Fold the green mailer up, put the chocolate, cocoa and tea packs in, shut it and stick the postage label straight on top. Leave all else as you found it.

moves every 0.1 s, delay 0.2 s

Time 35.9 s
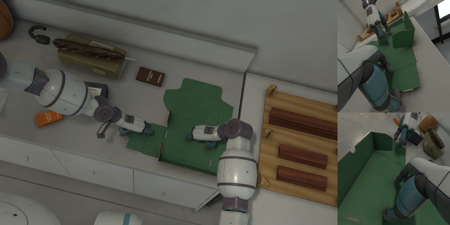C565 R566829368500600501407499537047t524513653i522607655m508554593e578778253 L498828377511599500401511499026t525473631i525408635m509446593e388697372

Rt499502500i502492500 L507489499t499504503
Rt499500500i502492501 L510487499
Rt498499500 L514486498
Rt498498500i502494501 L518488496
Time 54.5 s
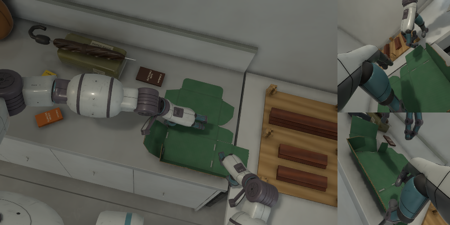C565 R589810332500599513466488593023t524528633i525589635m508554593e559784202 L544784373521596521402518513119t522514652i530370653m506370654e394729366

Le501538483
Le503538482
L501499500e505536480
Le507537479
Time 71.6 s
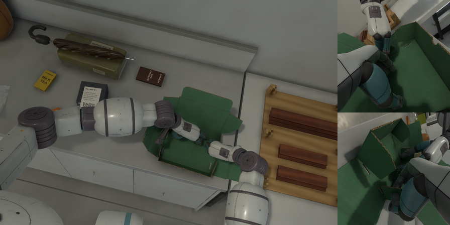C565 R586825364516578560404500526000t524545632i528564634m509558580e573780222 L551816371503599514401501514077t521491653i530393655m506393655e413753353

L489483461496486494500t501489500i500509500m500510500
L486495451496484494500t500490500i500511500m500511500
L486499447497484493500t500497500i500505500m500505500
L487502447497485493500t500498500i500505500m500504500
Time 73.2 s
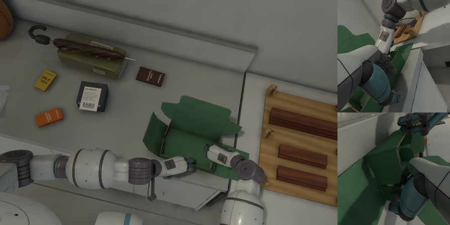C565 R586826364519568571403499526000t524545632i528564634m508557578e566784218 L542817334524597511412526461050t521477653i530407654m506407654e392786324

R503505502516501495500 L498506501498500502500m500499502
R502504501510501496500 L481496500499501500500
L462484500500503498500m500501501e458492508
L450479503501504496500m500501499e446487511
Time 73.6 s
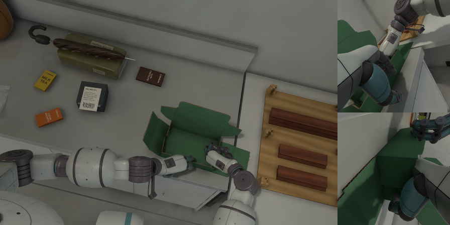C565 R587827365523552583404500527000t524545632i528564634m508557578e556790215 L539817335524597511412526461051t521477653i530407654m506405655e389787324

L449481509501504496500e442484509
L450486514500503496500e441482507
L451487518500503496500
L450491521500504496500
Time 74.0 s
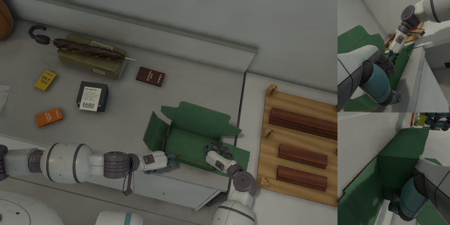C565 R587826365523552583404500527000t524545632i528564634m508557578e556790215 L518808337530595512412533466050t521477653i530407654m506407654e365780327

L450492523501504496500
L452493526501504496500
L457494529500504496500
L471495539500503495500e466461514
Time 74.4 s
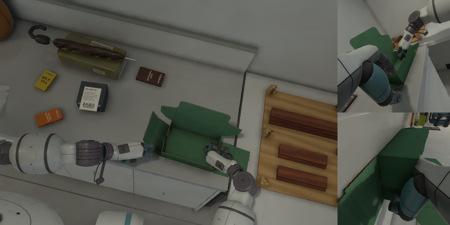C565 R587827365523552583404500527000t524545632i528564634m508557578e556790215 L497804346537592512412539471050t521477653i530407654m506407654e340769327

L487499547501503495500
L503502552501504496500
L512504549501503497500
R501503499502500500500 L511502532500502498500
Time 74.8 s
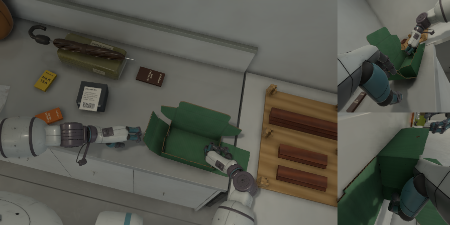C565 R587827365523552583404500527000t524545632i528564634m509556578e556790215 L490802364543589512414545477050t521477653i530407654m506407654e332754335

hold
hold
R500502500
hold
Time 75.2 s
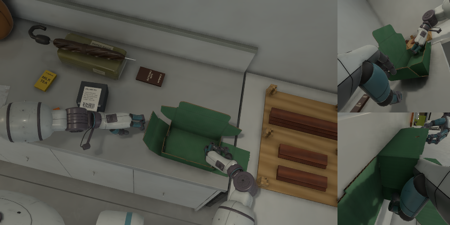C565 R587827365523552583404500527000t524545632i528564634m509556578e556790215 L492803372545588511414547478050t521477653i530407654m506406654e335748341

L501501501
hold
Le500506495
Le500514490
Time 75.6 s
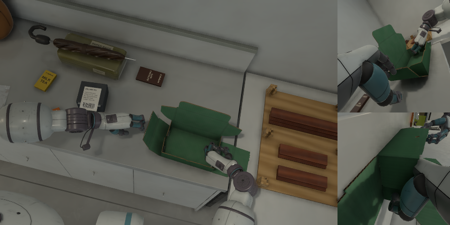C565 R587826365523552583404500527000t524545632i528564634m508556578e556790215 L493803372545588511414547478050t521477653i530407654m506406654e335749341

Le500520486
Le500523484
Le501524482
Le503525480
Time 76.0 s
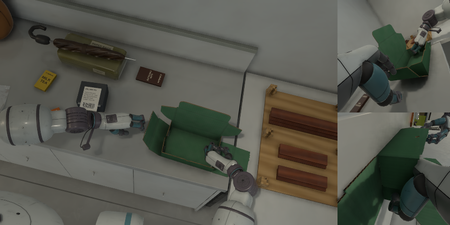C565 R587827365523552583404500527000t524545632i528564634m509556578e556790215 L493803372545589511414546478050t521477653i530407654m506406654e335756336

Le504526479
Le505527478
L501501499e507528477
L501500500e508528476
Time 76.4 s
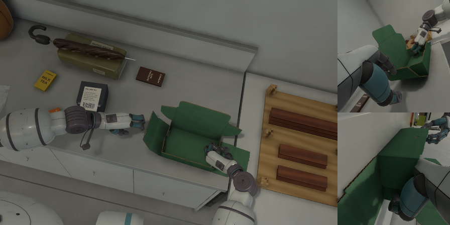C565 R587826365523552583404500527000t524545632i528564634m508556578e556790215 L492803372545589511414546478050t521477653i530407654m506406654e337766328

Le510528476
Le508521482
hold
hold
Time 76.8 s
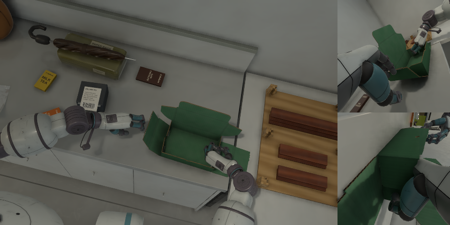C565 R587827365523552583404500527000t524545632i528564634m509556578e556790215 L493803372545589511414547478050t521477653i530407654m506406654e341777319

L501501501t500501500i500499500
L503504505500501499500t500502500i500498500m500498500
L505508509500503499500
L506510512500504500500
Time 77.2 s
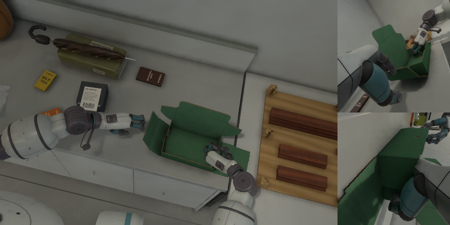C565 R587826365523551583404500527000t524545632i528564634m509556578e556790215 L493804373546588511414547479051t521478653i530406654m506406654e341777319

L508509511500503500500t500499500i500501500m500502500
L519506504501502499500t500496500m500501500
L531504496501501498500t500499500m500501500
L538501493500500498500t500497500i500501500m500501500
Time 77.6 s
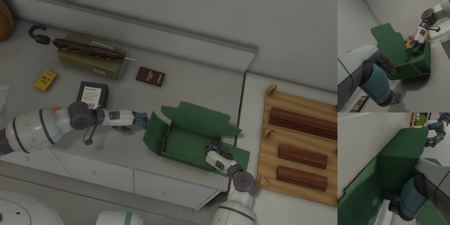C565 R587826365523551583404500527000t524545632i528564634m508557578e556790215 L497807377547588509414548483051t521478653i530406654m506406654e346775324

L537501494500500498500t500501500
L530504494501502498500
L523508494501505499500
L519510494500507499500
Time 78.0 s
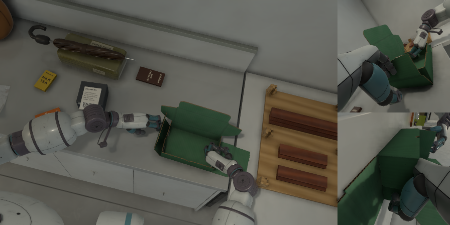C565 R587826365523551583404500527000t524545632i528564634m508556578e556790215 L512808374550586509415550485049t521477653i530407654m506407654e358779326

L521509494500508498500i500499501
L525506492500512498500
L529501492500516499500t500499500i500500501m500502500
R500503500 L526500494500515501500t500497500i500499500m500501500
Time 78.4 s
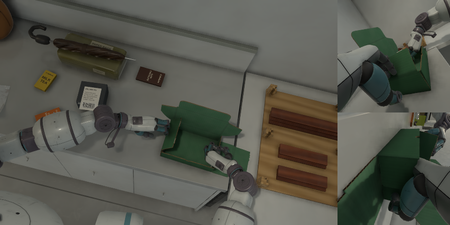C565 R587826365523551583404500527000t524545632i528564634m508557578e556790215 L521811372553585503415553496049t521477653i530410654m506407654e365776332

L519503495500512504500t501492499i500504499m500502499
L514504496501510505500t501488498i500508498m500504499
L512504498501509506500t501486497i500509498m500505499
L510508498502507510500t501483496i500511498m500507499
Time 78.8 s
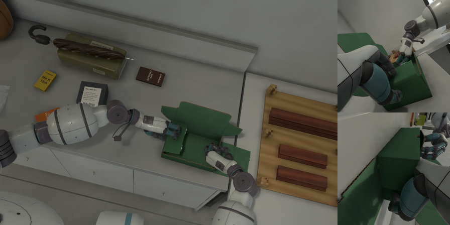C565 R587826365523551583404500527000t524545632i528564634m508557578e555791215 L530811369550587494414550513039t522470652i529413654m506410654e377773338

L507511500503506514500t500490498i500506499m500504499
L507515500504505516500t499498500i500500501m500500501
L507518501504504517500t499506502i500496501m500497501e525475521
L506521501505503518500
